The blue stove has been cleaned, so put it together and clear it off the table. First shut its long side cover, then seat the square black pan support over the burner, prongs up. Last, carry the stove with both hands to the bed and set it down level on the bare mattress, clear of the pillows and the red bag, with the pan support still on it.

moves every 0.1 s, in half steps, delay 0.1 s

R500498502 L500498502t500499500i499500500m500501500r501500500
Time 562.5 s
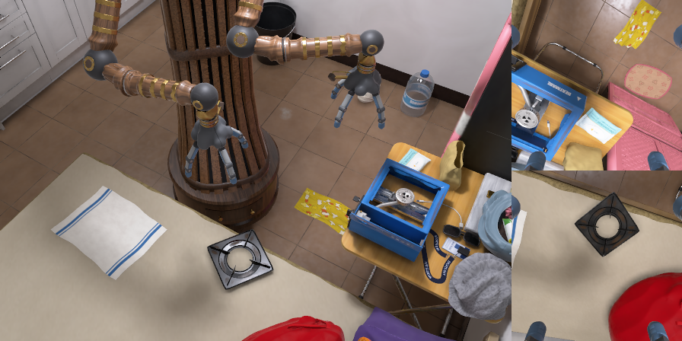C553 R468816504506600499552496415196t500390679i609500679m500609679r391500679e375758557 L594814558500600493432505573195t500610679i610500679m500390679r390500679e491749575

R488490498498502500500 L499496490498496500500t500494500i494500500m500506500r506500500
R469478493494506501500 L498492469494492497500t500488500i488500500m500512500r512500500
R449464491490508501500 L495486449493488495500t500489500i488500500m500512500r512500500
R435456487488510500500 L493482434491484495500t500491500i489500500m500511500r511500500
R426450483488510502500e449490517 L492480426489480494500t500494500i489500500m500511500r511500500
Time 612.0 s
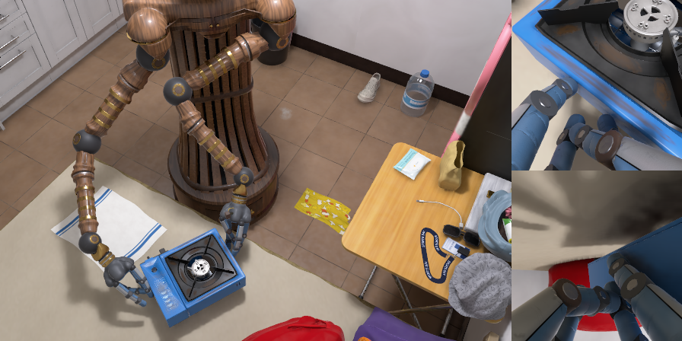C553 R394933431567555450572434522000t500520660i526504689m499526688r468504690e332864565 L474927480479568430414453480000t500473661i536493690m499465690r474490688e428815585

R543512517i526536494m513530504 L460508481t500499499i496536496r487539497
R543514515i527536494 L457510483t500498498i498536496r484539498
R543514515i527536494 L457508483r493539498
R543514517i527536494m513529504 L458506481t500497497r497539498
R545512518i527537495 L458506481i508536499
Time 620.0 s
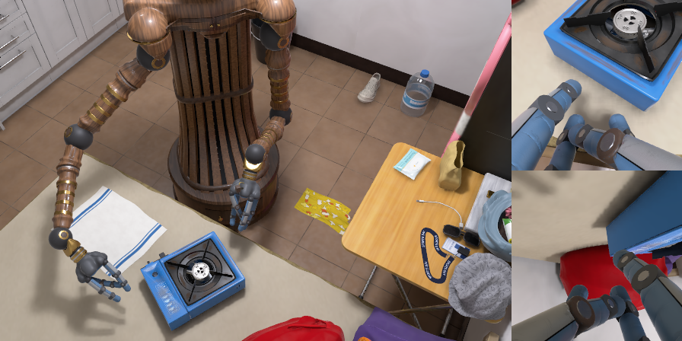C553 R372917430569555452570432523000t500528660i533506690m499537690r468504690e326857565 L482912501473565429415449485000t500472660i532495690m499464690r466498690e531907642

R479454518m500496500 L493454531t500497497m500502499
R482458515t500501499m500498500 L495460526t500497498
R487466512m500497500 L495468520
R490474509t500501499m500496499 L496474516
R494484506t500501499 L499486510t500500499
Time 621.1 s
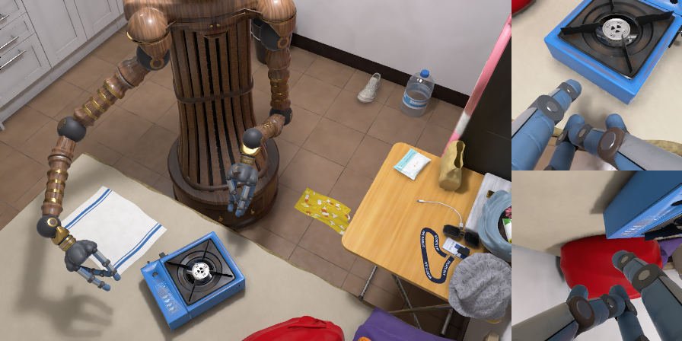C553 R366906435569554453569432524000t500527660i532506689m499536690r468504690e319852572 L480900509473565429415449485000t500473661i532495690m499465690r468497690e531907642

R506498500t500502499m500497499 Lt500497498
R506498500 L504500501
Lt500499499
Rt500501499m500498500 Lt500499499
Lm500502500
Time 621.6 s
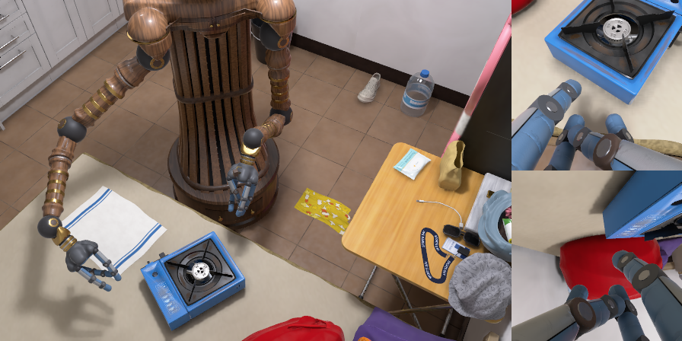C553 R367906435569554453569432524000t500528660i532506689m499535690r468504690e319853571 L480900509473565429415449485000t500472660i532495690m499464690r468497690e531907642

Rm500498500 Lt500498498
Rm500496499
Lm500504499
hold
hold
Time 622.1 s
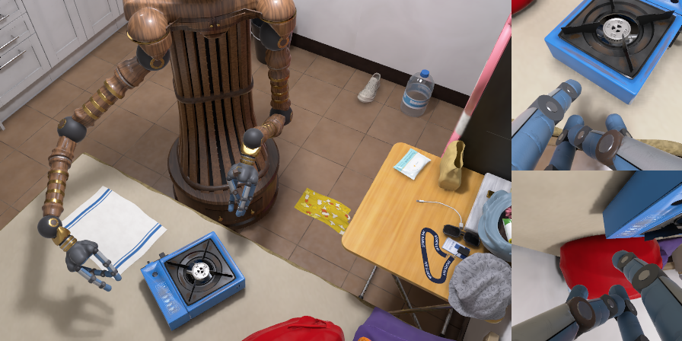C553 R367906435569554453569432524000t500527660i532506689m499536690r468504690e319853571 L480900509473565429415449485000t500472660i532495690m499463691r468497690e531907642

Rm500498499
Lm500502500
hold
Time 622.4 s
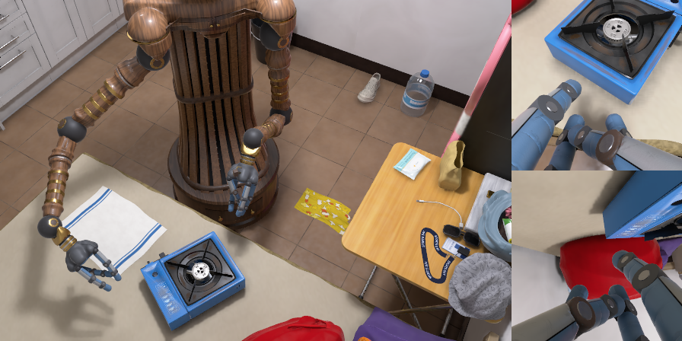C553 R367906435569554453569432524000t500527660i532506689m499535690r468504690e319853571 L480900509473565429415449485000t500472660i532495690m499464690r468497690e531907642

Rm500501500 Lm500503500
Lm500505499
Rm500502501
Rt500501499 Lt500499499m500504499
Lm500504499
Rm500497500
Rt500501499m500496499 Lt500499499
Rm500495499 Lm500503499
Rm500494499 Lt500500499
Rm500496499 Lm500502499
Lm500501500
Rm500495499 Lt500501500m500501500
Rm500497500 Lt500500501
Lt500499499
Rm500496499 Lt500498499
Lt500499499m500502500
Lt500498499
Rt500501499 Lt500499499m500503500
Lt500499499m500505499
Lt500498498m500505499
Rm500497499 Lt500499499m500504499
Lm500504499
Rm500498499
Lm500503499
Lt500500499
Rm500501501
Rm500502501 Lt500499499
Rm500501500 Lt500498499
Rt500502499m500496499
hold
Rt500501499m500494499 Lt500499499m500502500
Rt500501499m500498500
Rm500498500 Lm500502500
Rm500497500 Lm500504499
Lt500496497m500504499
Rm500494499
Rm500495499 Lt500499499
Rm500494499 Lm500503499
Rm500496499 Lm500503499
Lt500499498
Rt500501499 Lt500500499m500501500
hold
Rm500496499 Lt500499499
Rt500500499
Lm500502500
Rm500497499 Lt500498499m500503500
Rt500498502m500498499
Rt500497503 Lm500505499
Lt500499499m500503499
Rm500502500
Rt500504496m500498500 Lm500504499
Rt500504496
Rt500504497
Rt500504497
hold
Rt500501499m500498500
Rt500501499m500498500
Lm500503499
Rt500501499m500496499
Lt500500499
Lm500501500
Rt500501499
Lt500499499
Lt500498499m500502499
Lt500497499m500503499
Lt500498499m500503500
Rt500500499 Lm500502500
Lt500498498m500502500
Rt500504496 Lm500505499
Rt500504497
Lm500504499
Lt500499498
Rt500500499m500498499
Lt500500499
Rm500499500 Lt500498498
Rt500503498m500499500
Lt500497498
Rt500504498
Rt500500501 Lt500498498m500502499
Rt500502498 Lt500500499
Rm500498500 Lm500501499
Rt500501499 Lt500497497m500501500
Rt500502499 Lt500498499m500501500
Rm500496499 Lt500499500
Rm500495499 Lt500499499m500502500
Rt500499500m500496499 Lt500499499
Rt500500499
Rt500501498 Lt500501502
Rt500504497 Lm500503500
Rt500505495 Lt500499499
Rt500504496 Lt500497497m500504499
Rt500501499m500498500
Lt500498499m500504499
Rt500499501 Lm500504499
Rt500501499m500496499 Lt500498498
Rm500495499 Lm500503499
Rt500500499 Lt500499498
Rt500500499
Lt500499499m500501500
Rm500497499 Lt500499499m500502500
hold
Lt500499500m500502500
Lm500503499
Lm500504499
Rt500502499 Lt500498498
Lm500502500
hold
Rt500500499m500498500
Rt500500499m500498500 Lm500504499
Rt500504497m500498500 Lm500505499
Rt500505495m500497499
Rt500502498 Lm500503499
Lm500504499
Rt500498502m500498500 Lm500503499
Rt500497503 Lt500499499m500501500
hold
Rt500500499m500496499
Rt500501499
Rt500502499m500496499 Lm500503499
Rt500503498
Rt500501499
Rt500503497
Rt500502499
Rt500501499 Lm500505499
Rt500502498m500497499
Rt500501498m500497499 Lm500502500
Rt500502498m500498499
Rt500501499
Rt500499501
Rt500500499
hold
Rt500503497m500498500
Rt500504497
hold
Rt500503498
Rt500501499m500498500
Rt500501499
Rt500502499
Rt500501499m500496499
Rt500502498m500495499
Rt500501499 Lt500498499m500504499
Rt500502498m500496499
done
